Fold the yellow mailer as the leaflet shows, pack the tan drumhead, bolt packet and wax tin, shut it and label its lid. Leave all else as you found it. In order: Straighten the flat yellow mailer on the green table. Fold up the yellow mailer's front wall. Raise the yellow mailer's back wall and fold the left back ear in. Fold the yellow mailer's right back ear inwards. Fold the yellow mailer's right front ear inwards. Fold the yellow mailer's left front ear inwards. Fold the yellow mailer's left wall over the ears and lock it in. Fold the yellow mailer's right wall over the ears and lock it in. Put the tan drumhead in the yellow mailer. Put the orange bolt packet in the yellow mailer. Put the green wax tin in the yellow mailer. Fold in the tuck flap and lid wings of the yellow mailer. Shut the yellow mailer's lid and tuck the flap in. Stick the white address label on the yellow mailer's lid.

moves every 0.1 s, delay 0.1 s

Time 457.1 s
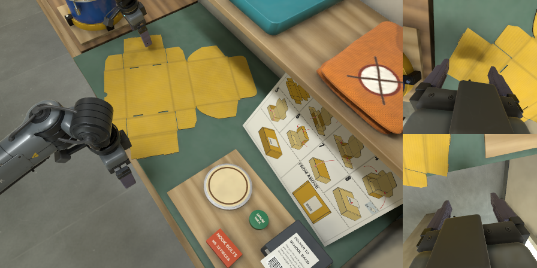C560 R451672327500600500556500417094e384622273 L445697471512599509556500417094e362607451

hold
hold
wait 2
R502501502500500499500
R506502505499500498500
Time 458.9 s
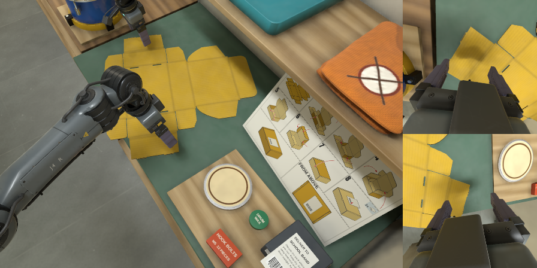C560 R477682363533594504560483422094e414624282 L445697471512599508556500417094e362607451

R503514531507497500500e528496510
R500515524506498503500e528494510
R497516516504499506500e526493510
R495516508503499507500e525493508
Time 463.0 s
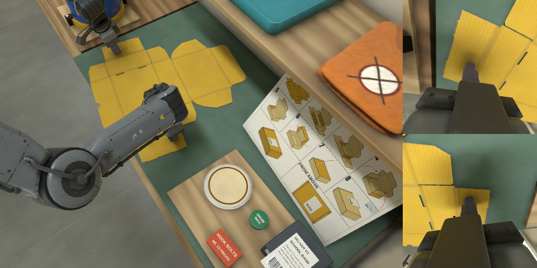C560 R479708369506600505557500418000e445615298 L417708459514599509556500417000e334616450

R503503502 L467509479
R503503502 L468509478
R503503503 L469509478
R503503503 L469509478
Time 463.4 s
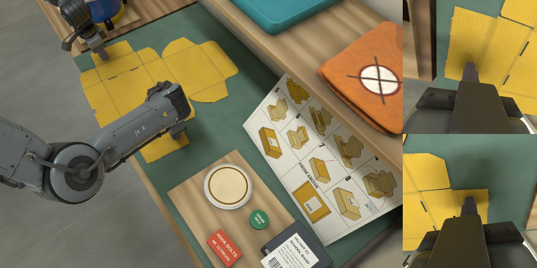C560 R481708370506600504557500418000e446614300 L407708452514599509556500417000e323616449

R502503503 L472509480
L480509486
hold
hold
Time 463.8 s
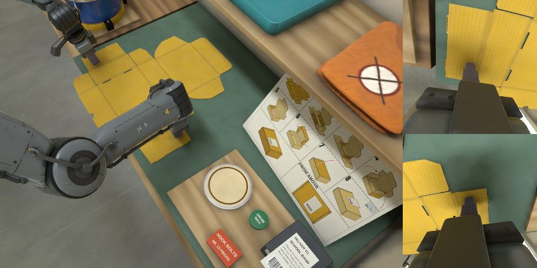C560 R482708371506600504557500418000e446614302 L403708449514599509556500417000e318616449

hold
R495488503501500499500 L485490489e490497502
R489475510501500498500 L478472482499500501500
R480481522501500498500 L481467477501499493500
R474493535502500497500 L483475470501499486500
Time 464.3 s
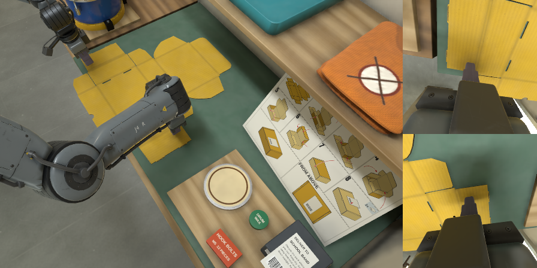C560 R478701376509599506557500417000e444615302 L397699442517598509557498418000e308614450

R469501537502500497500 L480483464500499484500
R470502534502500497500e492503516 L482487463500499484500
R475500533502500497500e494502517 L488493464502500485500
R476500532502500497500e493503518 L492502468505502487500e484500487
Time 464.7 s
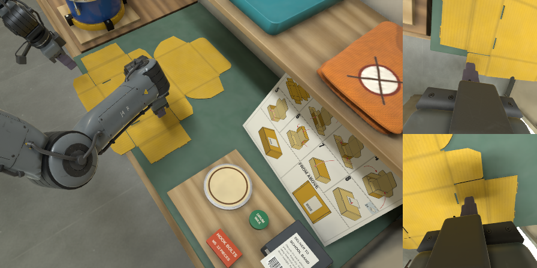C560 R466702390513599508557500418000e440617310 L390694428536593509556486418000e293605452

R475503530502500497500e492502518 L495510470507503488500e490513472
R476506528502500498500e493501518 L498520469510504488500e499522463
R483510522502500498500 L503526468513505488500
R492513511 L505528467514506489500
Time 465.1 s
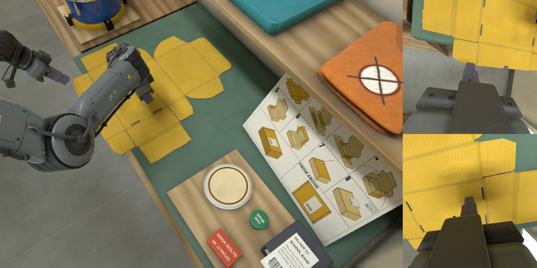C560 R455704404516598511556500417000e437618318 L388700414553583518549487414000e291613438

R498516502 L505529467513506489500
R500515499 L506529468513505489500
R500510500 L510525475511504490500
R500510500 L518519488507503494500
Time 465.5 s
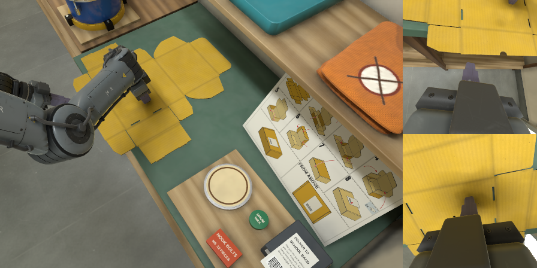C560 R454708405517598512556500417000e437617320 L391713399568568528540498408000e300622419

L523512502
L525505510
L518495511
L509481507e499498514
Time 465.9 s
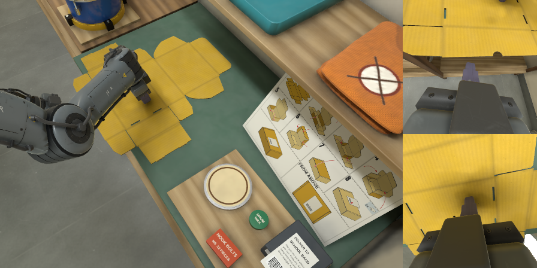C560 R454708405517598511557500418000e437618320 L401717400571564529538500408000e307625417

L503472505
L506469506
L511470508
L516474511500500500500
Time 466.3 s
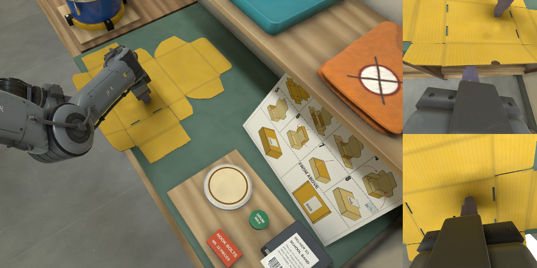C560 R454708405517598511556500417000e437618320 L404704403570565529538500408000e303623423

L520478514499499502500
L524484517498499503500
L525491518498499505500
L525498519498498507500e519502510
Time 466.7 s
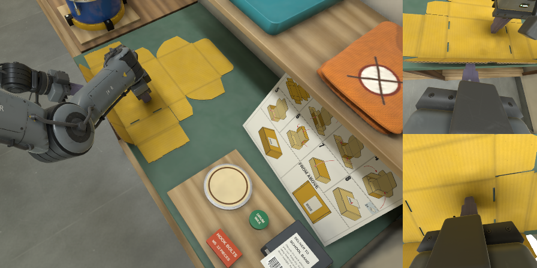C560 R455708406517598512556500417000e437618320 L412698408567569528539500408000e307623427

L525505518496497508500
L524513517496497509500
L518515513496498508500
L509510507497499505500
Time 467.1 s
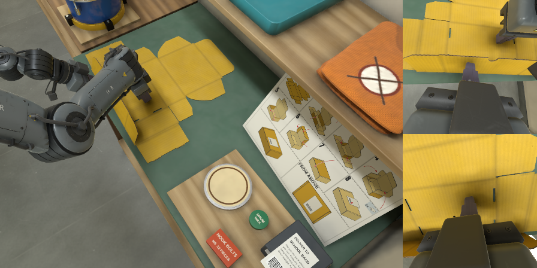C560 R455708406517598512556500417000e437617320 L423701415557578527542500409000e316624429

L501501507497498503510
L499493517494495506507
L498486530491493509509
L497483533489492510500
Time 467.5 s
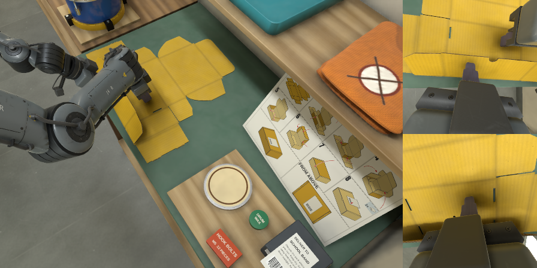C560 R455708406517598513556501417000e437617320 L424699420549584522547497412004e314624430

L498484533489492510517
L503488535490495511500
L506494539491497513533
L510500540491499513500
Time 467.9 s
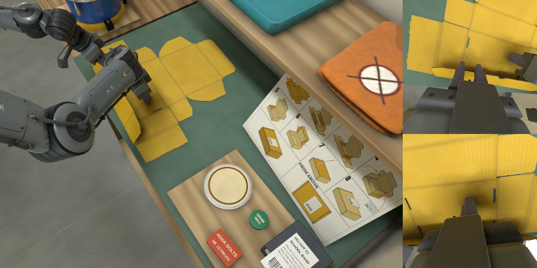C560 R455708407517598513556501417000e437617320 L425693435532594513556492417034e321627420

L515506537491501512519
L520512533493501511500
L524518530495501509504
L527522528496501508500
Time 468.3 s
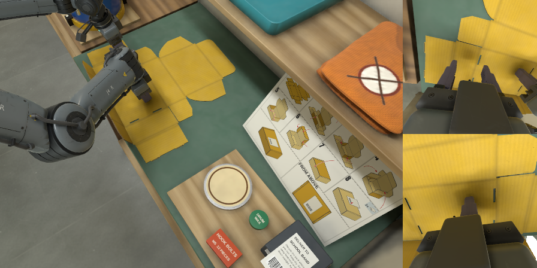C560 R455708407517598512556501417000e437617320 L433696451516599501556492418064e346625421

L523520522497500506500
L511511511498500503500
hold
hold
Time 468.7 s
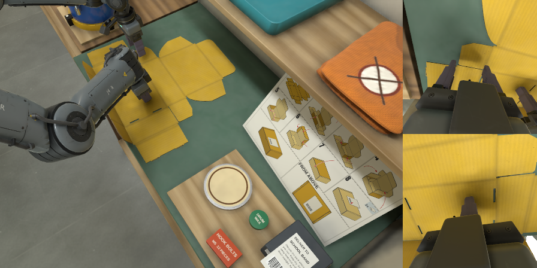C560 R455708407517598512556501417000e437617320 L442703459509600496556492418064e359620428

hold
hold
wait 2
L497501499
L496502499
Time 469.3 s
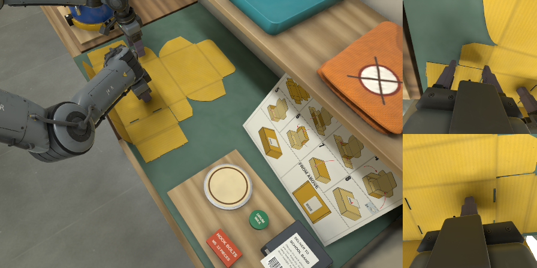C560 R455708407517598512556501417000e437617320 L441703459509600496556492418064e358620428

hold
hold
L506507503500503500500
R498511495 L512512506500506500500
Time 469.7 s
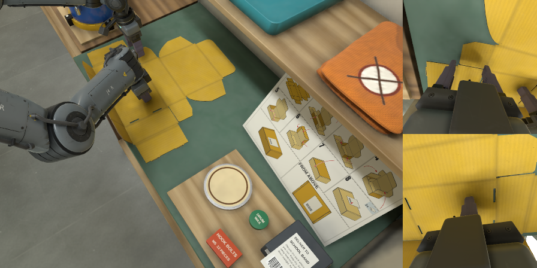C560 R455708407517598513556501417000e437617320 L441704459509600496556492417064e360619429

L510511506500505500500
L504510501
L502507497500501500500
L503502494
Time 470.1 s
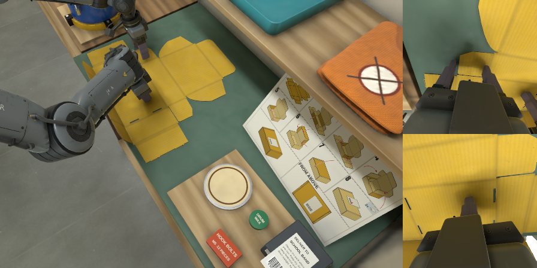C560 R455708407517598512556501417000e437617320 L445708461508600496551492414064e366615432

L502501493
L501501493
L501501493
L501500493
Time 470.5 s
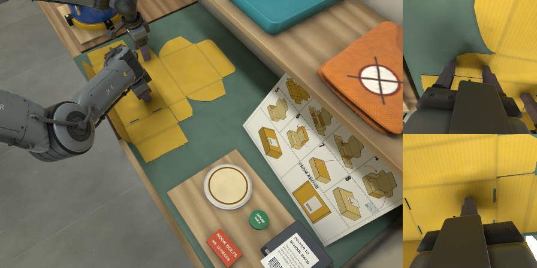C560 R455708407517598512556500417000e437617320 L446708460508600497551493414065e367615432

L501495493
L502490493498500499500
L503485491497500498500
L504481488497500498500
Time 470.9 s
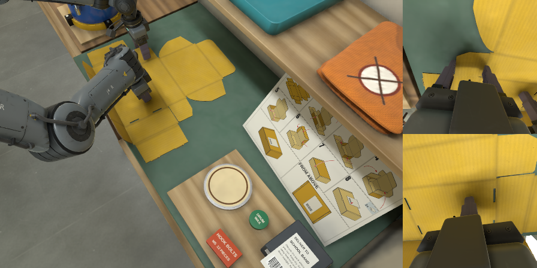C560 R455708406517598512556500417000e437617320 L446704459509600496551492414065e365617431

L505481486497500498500
L507483484496500498500
L508486482496500498500
L510488479496500498500
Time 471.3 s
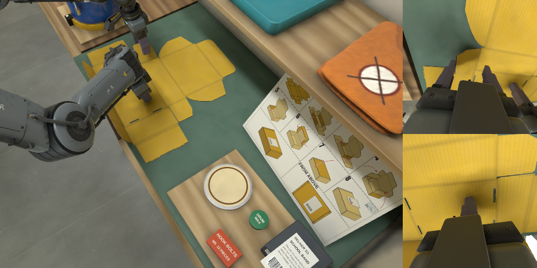C560 R455708406517598512556500417000e437617320 L448696456510599493551489414065e364618427

L511491477496500498500
L512494476496500497500
L512498476496500497500
L511502477496500497500
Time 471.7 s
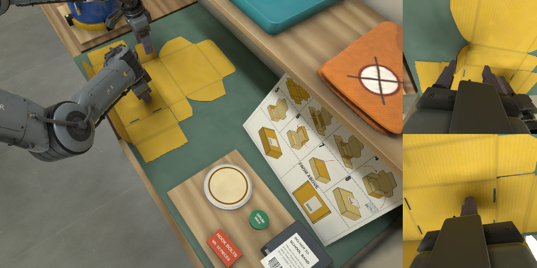C560 R455708406517598512556500417000e437617320 L453690448511599490551486415064e366618422

L506505485
L500506496
L492505513502500499500
L485505527505500500500
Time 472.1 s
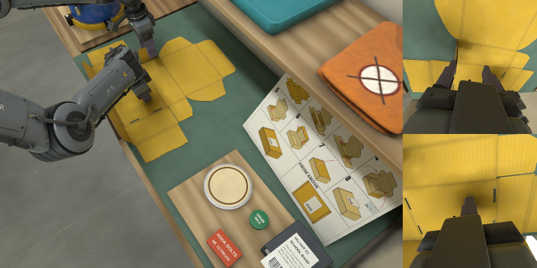C560 R455708406517598512556500417000e437617320 L454689446511599490551486415064e366618422

L482507533504501500500
L483510531502500500500
L487516523501500500500
L492521513
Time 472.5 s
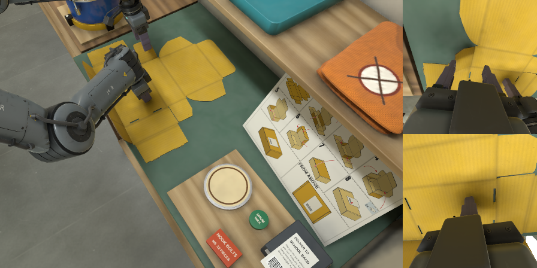C560 R455708406517598512556500417000e437617320 L448693458511599494551489414064e363618428

L496525505
L500526498
L502517495
L504505492
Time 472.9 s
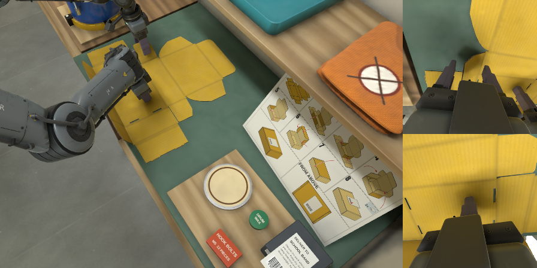C560 R455708406517598512556500417000e437617320 L448704459511599494550490414064e365616431

L505494489501500500500
L506487487502500501500
L507486486506500502500
L508487487509500503500
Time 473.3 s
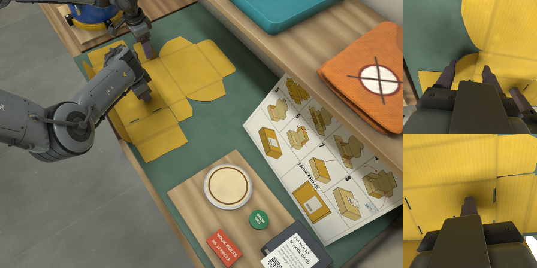C560 R455708406517598512556500417000e437617320 L451699454510600499550494414064e365617428

L504492491506500503500
hold
L499501500500500500500
L499501500500500500460
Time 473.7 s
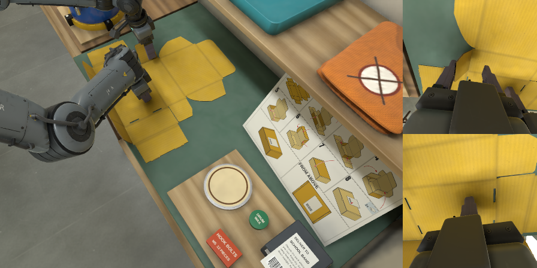C560 R455708406517598512556500417000e437617320 L453697452507600505550500414064e365617427

L499501499500500500460
L499501499500500500460
L498501499500500500460
L498500500500500500460
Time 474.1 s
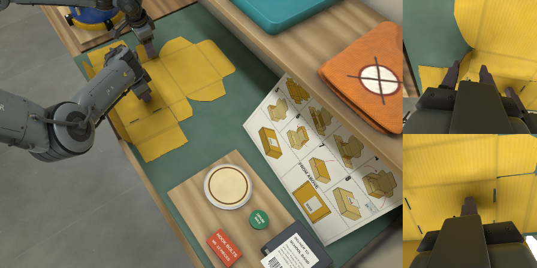C560 R455708406517598512556500417000e437617320 L453697452507600505551500414036e365617427

L498502499499500500472
hold
L499501499500500500500
hold
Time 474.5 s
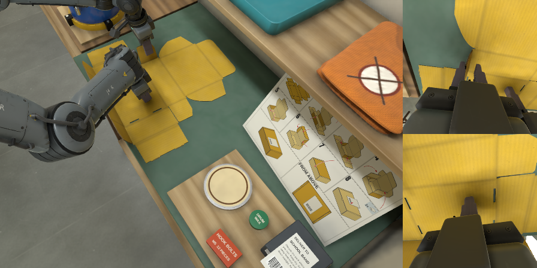C560 R455708406517598512556500417000e437617320 L453697452507600504551500414013e365617427

hold
hold
L498503500
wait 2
L489498495501500499507
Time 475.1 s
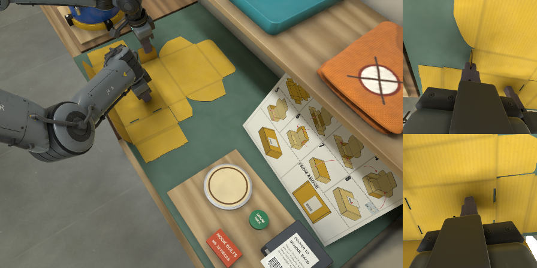C560 R455708406517598512556500417000e437617320 L453697452508600504550500414002e365617427

L480494490
L474492485500500500500
L475493483499502501500
L476497483499503501507
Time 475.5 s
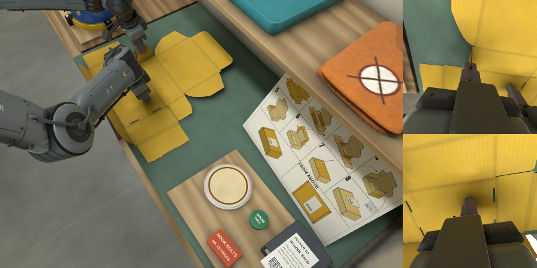C560 R454708406517598512557500418000e437618320 L446694448511599508553500415004e352623423

L474502483500503500500
L474508483501502498500e468507498
L475513484502501496500
L477517485504501494500
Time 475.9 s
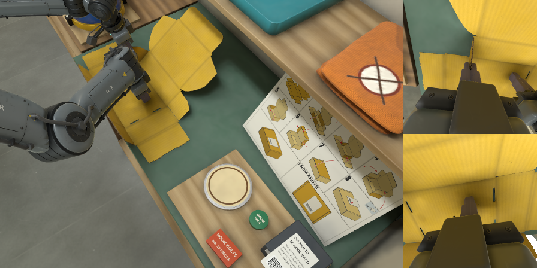C560 R454708406516598512557500418000e437618320 L437694443517598511552500414004e338626423

L477522485504502494500
L479526487503502495500
L485529491502501496500
L491530496501501499500
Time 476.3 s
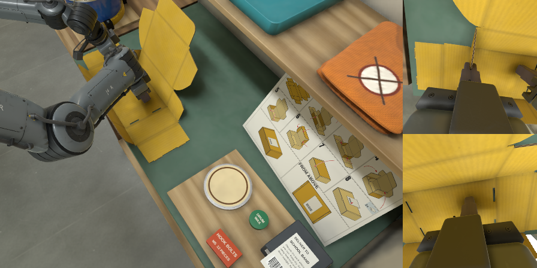C560 R454708406517598512557500418000e437617320 L429699438529594518551500414004e325625430

L498528501
L502519503
L501516503
L501511503
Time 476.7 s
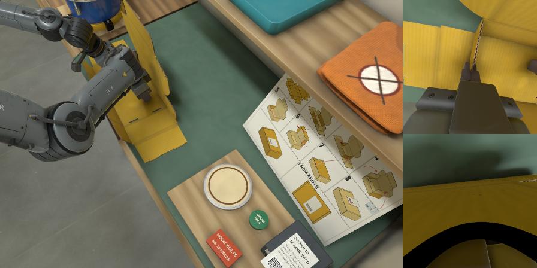C560 R455708407517598512556501417000e437617320 L428707437530594518550500413003e326625429

L500508502500499500500
hold
hold
R500490489502500501500 L501508501500500500490
R501470484505501502500 L501509501
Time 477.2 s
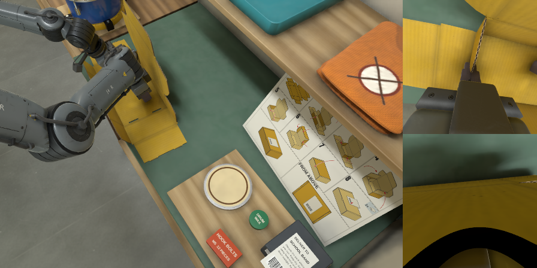C560 R454708406517598513556501417000e437618317 L428708438529594517550500414003e327625429

R507456484507502502500e503502464
R510458484508502502500e502500466
R515470477511502505500e502499458
R519484469515503509500e503496451
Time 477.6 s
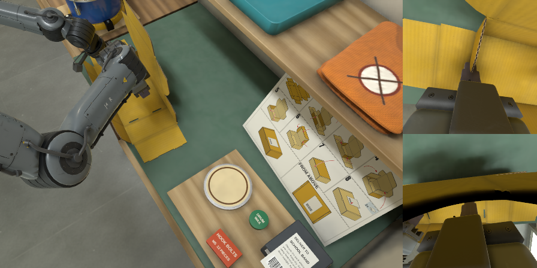C560 R458690397512596526553516417000e438619300 L428708438530594517550500414002e327625429

R524492464516503510500
R526496463516502510500
R528498466517503510500
R530498472516503509500
